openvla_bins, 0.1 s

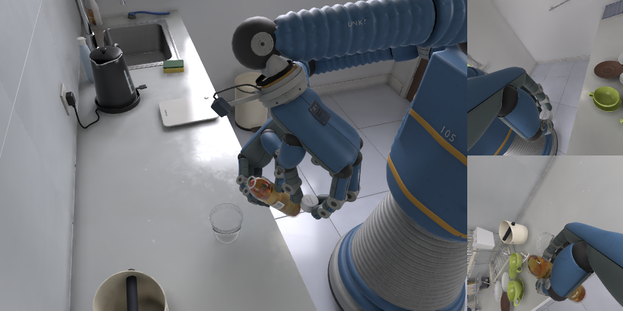R 87 89 920, 12 81 -58, -77 44 46, 44, tips 26 40 197, 37 111 199, 7 110 199, -22 109 194. L 149 85 694, 0 73 68, -88 -33 35, 21, tips 27 -50 197, 41 -97 199, 10 -95 198, -19 -69 90. Camera 1702, 0 -73 -69

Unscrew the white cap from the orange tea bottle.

127 130 129 130 132 123 48 128 128 128 128 128 128 128 128 128 128 128 128 128 128 128 128 128 128 9 128 128 128 128 128 128 128 128 128 128 128 128
